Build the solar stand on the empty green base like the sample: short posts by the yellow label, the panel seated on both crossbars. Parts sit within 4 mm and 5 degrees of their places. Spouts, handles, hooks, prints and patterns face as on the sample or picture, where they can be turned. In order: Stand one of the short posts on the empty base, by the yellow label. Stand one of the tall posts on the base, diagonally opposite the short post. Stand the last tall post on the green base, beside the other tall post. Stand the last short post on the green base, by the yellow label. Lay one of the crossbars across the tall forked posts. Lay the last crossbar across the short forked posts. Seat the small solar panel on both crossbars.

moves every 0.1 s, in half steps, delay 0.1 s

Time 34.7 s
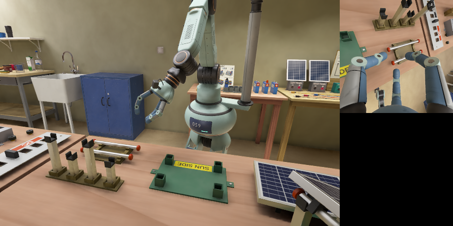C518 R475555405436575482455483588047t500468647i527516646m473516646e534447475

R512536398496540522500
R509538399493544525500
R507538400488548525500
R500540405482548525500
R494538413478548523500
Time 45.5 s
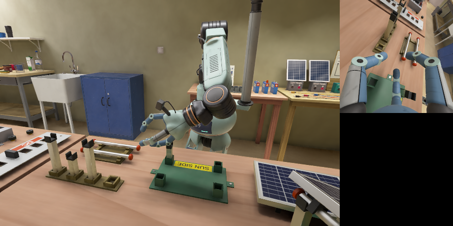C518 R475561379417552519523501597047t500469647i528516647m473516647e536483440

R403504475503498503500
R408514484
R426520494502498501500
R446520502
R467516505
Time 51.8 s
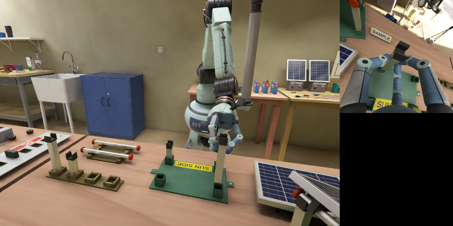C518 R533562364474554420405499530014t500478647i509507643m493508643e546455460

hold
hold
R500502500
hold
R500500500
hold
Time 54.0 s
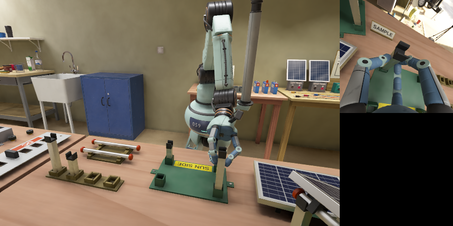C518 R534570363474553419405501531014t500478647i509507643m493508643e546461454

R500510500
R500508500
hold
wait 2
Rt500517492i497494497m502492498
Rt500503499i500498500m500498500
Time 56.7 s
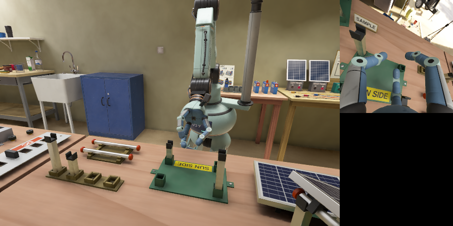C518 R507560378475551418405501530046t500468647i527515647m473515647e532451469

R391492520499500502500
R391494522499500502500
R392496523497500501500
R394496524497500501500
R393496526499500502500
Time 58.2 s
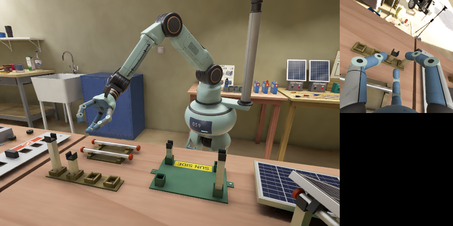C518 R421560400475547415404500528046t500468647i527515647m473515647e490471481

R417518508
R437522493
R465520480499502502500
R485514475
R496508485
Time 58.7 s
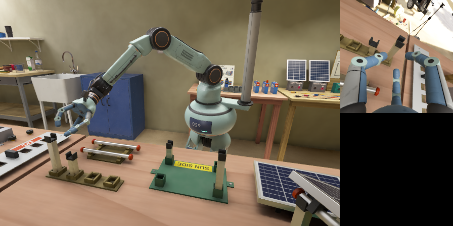C518 R404565399475547415404500528046t500468647i527515647m473515647e482483480

hold
R501500498
hold
hold
hold
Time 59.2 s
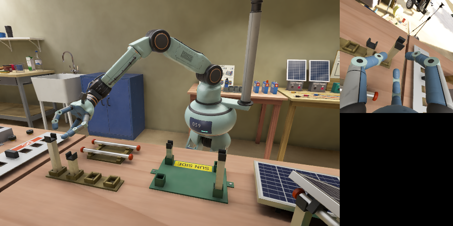C518 R403565398475546415404500528046t500468647i527515647m473515647e482483480

R494512484500496500500
R488522468500494500500
R486526458498494499500
R486524458
R488520464
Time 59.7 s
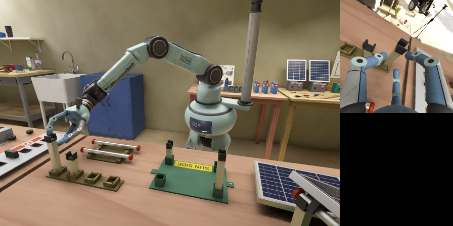C518 R401571390479546414403500524046t500468647i527515647m473515647e479493476

R493514472
R498506486
hold
hold
Rt500506500i495497500m506497500
Rt500512500i490494500m511494500
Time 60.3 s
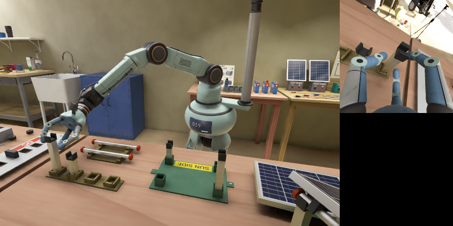C518 R400572386478546414403500525046t500469647i527515647m473515647e478497475

Rt500512500i490494500m511494500
Rt500512500i489494500m511494500
Rt500503498i496497497m504497497
R500502500t500510494i487491491m513491491
Rt500518489i480486485m521486484
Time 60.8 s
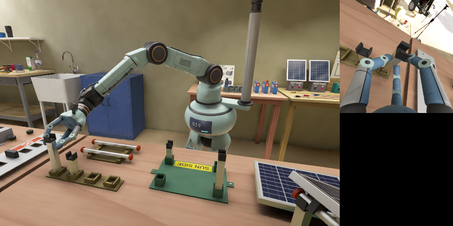C518 R400572386478546414403500525023t500479647i516511646m485510647e478497475

Rt500521489i481486487m519486486
Rt500523488i486486490m514485490
Ri491486493m508485493
Rt500522489i492485493m507484494
Ri492484492m506484493
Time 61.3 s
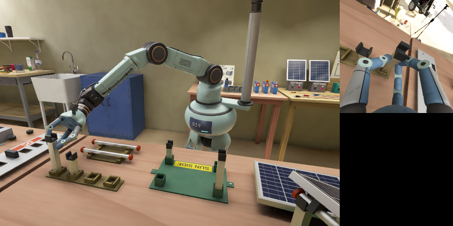C518 R400572386478546414403500525013t500479646i508509642m494509642e478497475

hold
R498498499t500523488i492484492m505483493
R498482499
R500462500i494484492m503483493
R504444502
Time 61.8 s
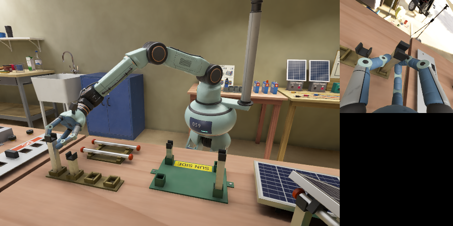C518 R400570386478546414403500525013t500478647i508508643m494508642e479495475

R511432505t500524487i495483493m502482494
R528422511
R549418518i496484494m501482495
R571426522
R587442522t500525486i497483494m499482495
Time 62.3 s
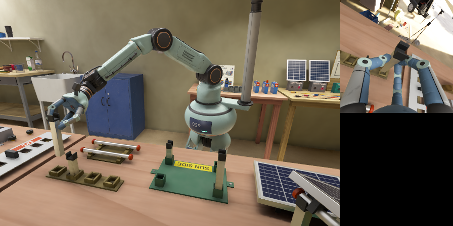C518 R408550389478546414403500525013t500478647i508508643m494508643e489474479

R597460518
R604472513503498499500
R609482506
R609492502
R611500494501500498500t500526486i498483494
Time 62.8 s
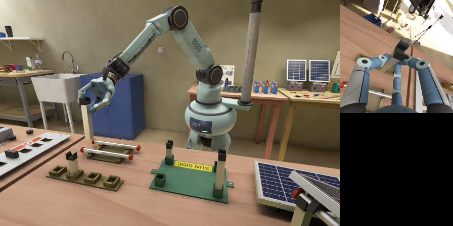C518 R435541393478546414403500525013t500477647i508507643m493507643e507455482

R608506486
R607514479501498498500
R607518472
R601524467
R599528462501500498500t500527485m499483496
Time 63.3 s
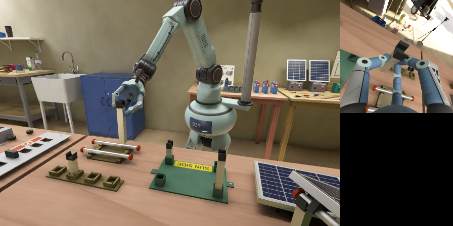C518 R464544388478546414403500525013t500477647i509507643m494507643e519449480

R593536457
R589542451501498498500
R575550453
R559554459
R534548474
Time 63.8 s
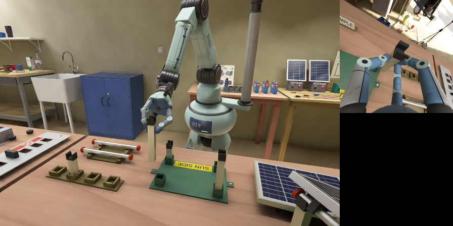C518 R487555377478547414403501525013t500477647i509507643m494507643e524454469

R513538491
R501522498
R500510500
hold
hold
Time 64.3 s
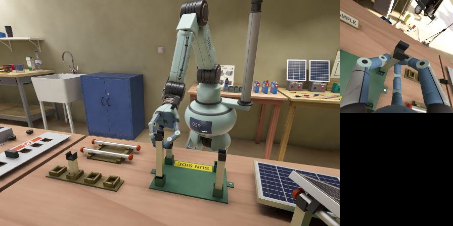C518 R490563374479547414403501525013t500477647i509507643m494507643e523457465

hold
R499500502500502500500
R499502502501504498500
R502502501503506499500
R503502499502506501500
R503506499500504500500
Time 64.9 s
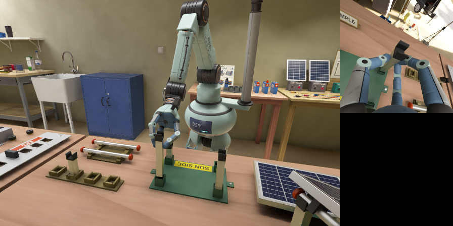C518 R490563374476548416404501528013t500477647i509507643m494507643e524457465

R502510501500502500500
R499510502500502500500
R500510500
R500512500
R500512500
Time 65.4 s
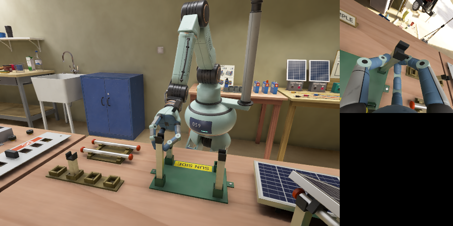C518 R490566374474548416405501530013t500477647i509507643m494507643e523459463

R500512500
R500512500
R500512500
R500512500
R500512500
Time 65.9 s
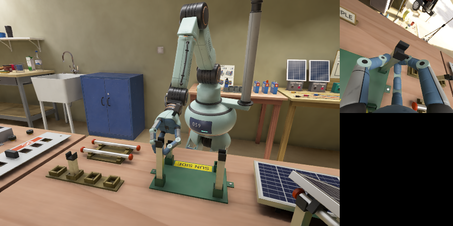C518 R490569374474548416405501530013t500477647i509507643m494507643e522461461

R500510500
R500510500
R500510500
R500508500
hold
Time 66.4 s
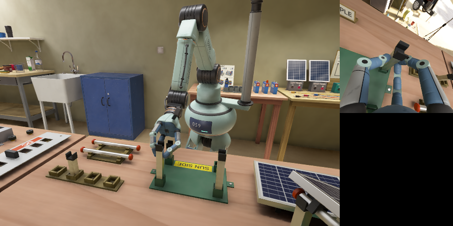C518 R490572374474548416405501530013t500477647i509507643m494507643e522463460

hold
Rt500521490i496491496m501490497
R500500500t500507497i499496499m500496499
Rt500499500i501500500m499500500
Rt500497500i503501500m497501500
Rt500496500i505502500m495502501
Rt500490500i516507502m481509503
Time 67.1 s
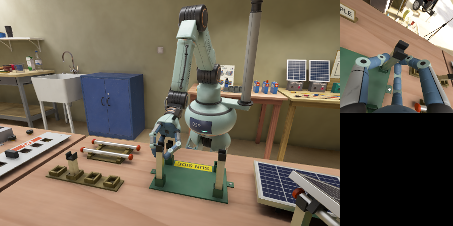C518 R490572374474548416405501530019t500473647i511509643m491508643e522463460

Ri516507503m482508503
Rt500498499m487505502
Rm494502501
Rt500502500
hold
R499500502
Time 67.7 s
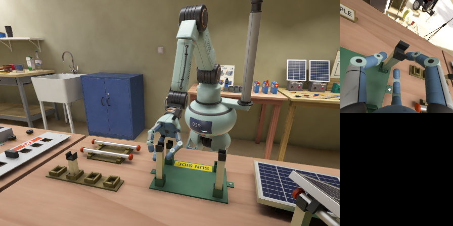C518 R490572374474548416405501530047t500468647i527516646m474516646e522463460

R502498505
R506490516m499500500
R509484528
R506480536
R498480539
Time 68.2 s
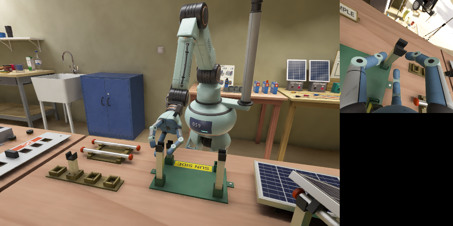C518 R491569380474548416405501530047t500468647i527516646m473516646e522459463

R471484539
R440492539502500501500
R417498537502498501500
R404502535
R397504532503498499500
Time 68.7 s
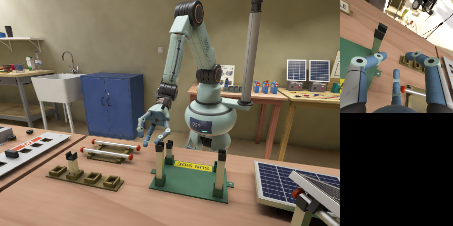C518 R475567390475548416404500529047t500468647i527516646m473516646e514458470

R397506527
R398508526502500501500
R397510523
R397510519502500501500
R396512516
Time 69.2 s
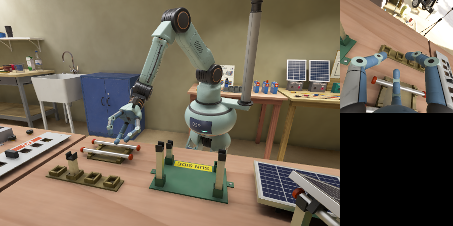C518 R447569396476550417404500527047t500468647i527516646m473516646e500465475

R397516512502498501500
R402518508
R413520497
R431520488
R459518479
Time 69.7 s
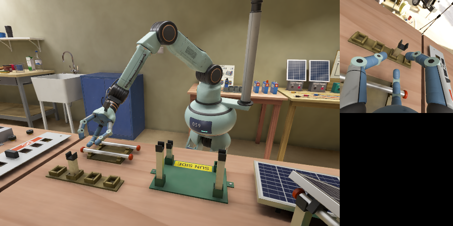C518 R423575397478551417403500526047t500468647i527516646m473516646e488478476

R482516476
R496510485
R499504493
hold
hold
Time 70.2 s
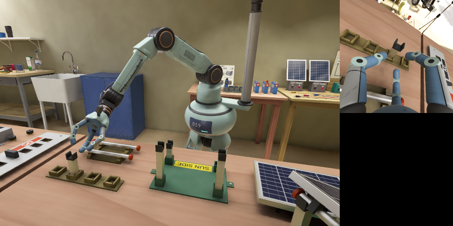C518 R420577393477551417404500526047t500468647i527516646m473516646e486482474

hold
R496510485500498500500
R490520469500496500500
R488526459
R488526459
R490522465500500500500
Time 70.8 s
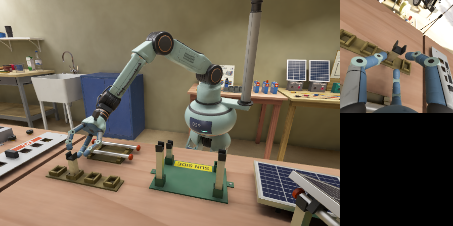C518 R418581386479551417403500524047t500468647i527516646m473516646e484490470

R494516475
R498508486
hold
hold
Rt500506500i496497500m505497500
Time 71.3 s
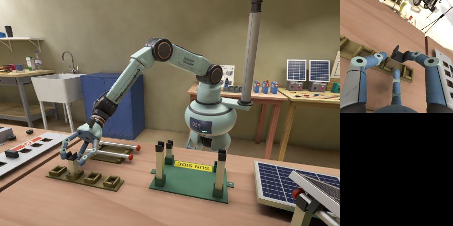C518 R417584382479551417403500524047t500468647i527516646m473516646e484493469

Rt500512500i490494500m510494500
Rt500512500m510494500
Rt500513500i490494500m510494500
Rt500504498i496496498m503498498
Rt500511494i486489491m511493493
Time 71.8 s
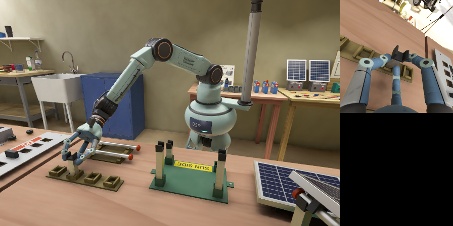C518 R417584382479551417403500525027t500479648i519514648m483510647e484493469

Rt500518489i477483484m520488487
Rt500522488i478483484m520487487
Rt500524487i488485491m515486489
Rt500524488i495487495m509486492
Rt500523488i495486495m508485493
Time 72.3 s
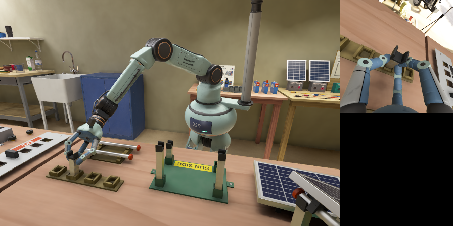C518 R417584382479551417403500524013t500479646i506509641m493509642e484493469

Ri496485495m507485493
hold
R498496499i496485494m506484492
R498482499
R500466500t500524487i497484495m505483493
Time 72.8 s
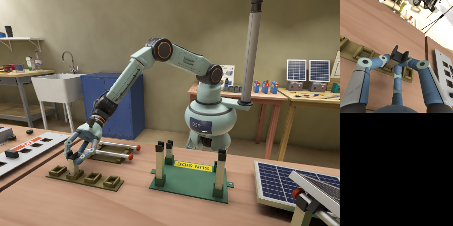C518 R417583382479551417403500524013t500478647i506508642m493508642e484492469

R508452502500496500500
R522446501500492500500t500525487i498484495m504483493
R545448503502480501500i499484495m503482493
R567452502502470501500
R582460503503466499500t500526486i500484496m502482494
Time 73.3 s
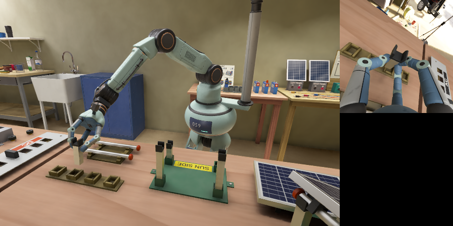C518 R426569382490551415401499511013t500478647i507508642m493508642e489481472

R591468502503462499500
R593474503501462498500i501484496m500481494
R593480503501462498500
R593484503503462499500
R593486503502462501500
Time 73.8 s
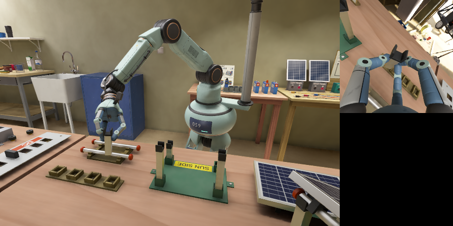C518 R452562384518553417402500478013t500478647i507507642m493508642e494472473

R596488502500462500500
R596490502501462498500
R596492502503462499500
R597494500503462499500
R597498500503462499500t500527485i502484496m500482495
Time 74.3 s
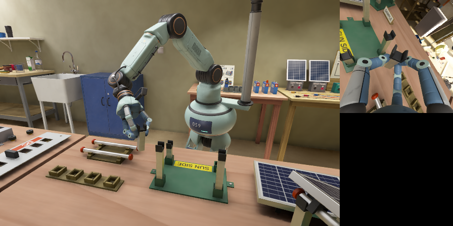C518 R479559385545554429416500446013t500478647i507507642m493508642e500468471

R594498501503464499500
R596500502500464500500
R598502501500462500500
R597506500503462499500
R597506500503464499500
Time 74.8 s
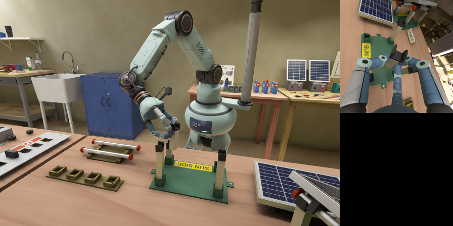C518 R505560386566555449438501421013t500478647i508507643m494508642e507467466

R594510501503464499500
R594514501502464501500
R595520500502462501500
R592526501501464498500
R581536502501468498500
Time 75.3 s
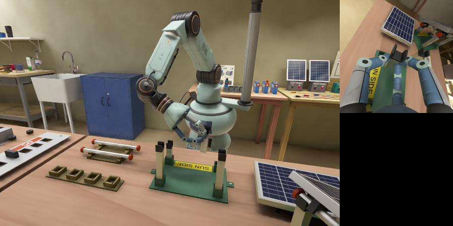C518 R531564388579555474468502405013t500478647i508507643m494508642e514470457

R564546501502474501500
R536544499500484500500
R513538500
R502522501
R499508502
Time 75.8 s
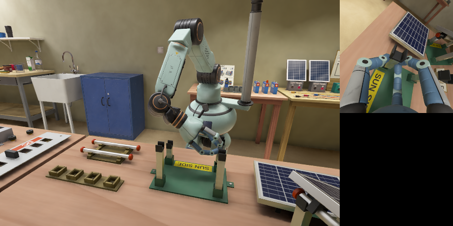C518 R540574388582555485480503402013t500478647i508507643m494508642e516477451

hold
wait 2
R500502500
R500502500503502499500
R501504503505504498500
R501504503503504497500
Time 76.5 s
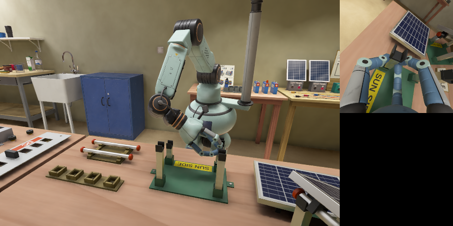C518 R540575388582555485479504402013t500478647i508507643m494508642e516477451

R501504503503504497500
R499504502503506497500
R498504504503504497500
R500506504503504497500
R501508503
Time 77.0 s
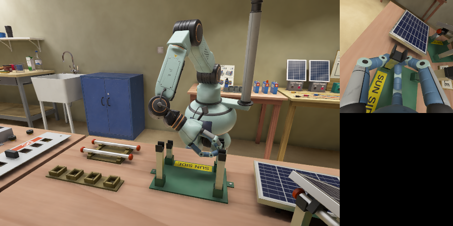C518 R540576389583553483475508403013t500478647i508507643m494508642e515478451

R500510500
R500512500
R500512500
R500512500
R500510500
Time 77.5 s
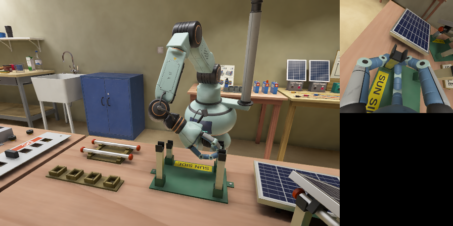C518 R540579389583553483474508404013t500478647i508507643m494508642e515480450

R500510500
R500512500
R500512500
R500510500
R500510500
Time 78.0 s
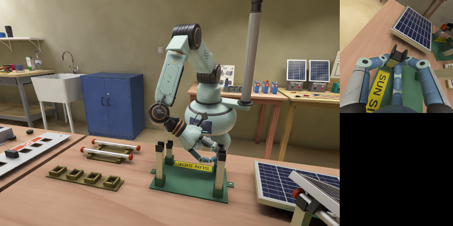C518 R540582389583553483474508404013t500478647i508507643m494508642e514482449

R500512500
R500512500
R500508500
hold
hold
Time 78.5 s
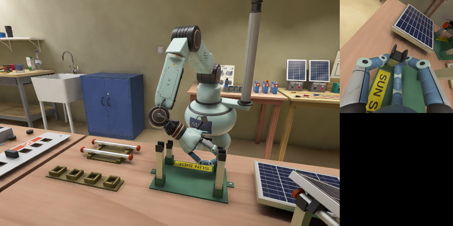C518 R540584389583553483474508404013t500478647i509507643m494508642e514484448

Rt500517492i498494498m501492498
Rt500503499i500498500m500498500
Rt500498500i502501500m498501500
Rt500496500i504501500m496501500
R500500500t500493499i510505501m488505501
Rt500490499i517507502m481507503
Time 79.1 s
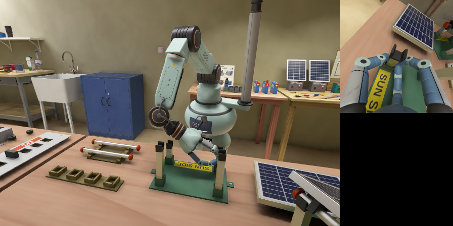C518 R540584389583553483474508404023t500472647i512510643m490510643e514484448

Rt500495500i514506503m484506503
Rt500499500
Rm495501502
R498500499t500501500i502501501
R493496501
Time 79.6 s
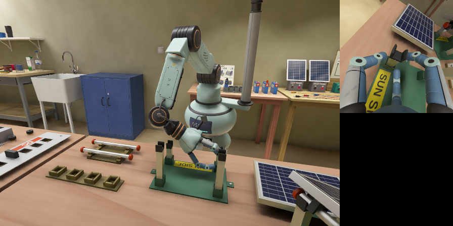C518 R540584389583553483474508404047t500468646i526516646m473516646e514484448

R480488506
R468476507t500504500i496497500m504497500
R462468507
R456456504499502506500t500504500
R448436503497502516500t500504499i495497498m506497498
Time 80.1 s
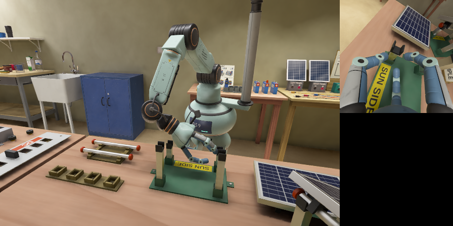C518 R531577390582554482474508404039t500472646i523513646m476514647e511479452

R442422502494504522500t500502500i499500500m501500500
R436418506493506525500t500506498i493496497m508496497
R429420507494504528500t500500501i502501501m498501501
R420426512494504528500
R416438516494506528500t500497501
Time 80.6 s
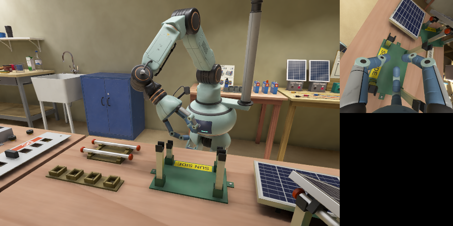C518 R512557392566571475469495405034t500475646i521512646m479512646e514463465

R410448523494506528500
R407460530494504528500
R404474535494504528500
R405488540493506530500
R408502548493506530500
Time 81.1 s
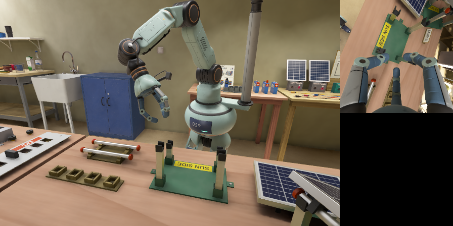C518 R486548400544583467468480407037t500473646i523513646m477513647e513455475

R410514553494504528500
R413526555494504528500
R414536557493506530500
R422542559493506530500
R428546561494506528500
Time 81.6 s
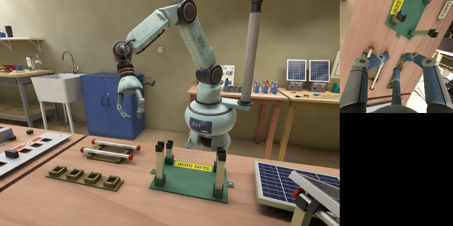C518 R462556415520589459471465411037t500473646i523513646m477513647e510453483

R430552565496506529500
R435556565496506529500
R439562565493506530500
R448562560495506526500
R460558548498504519500
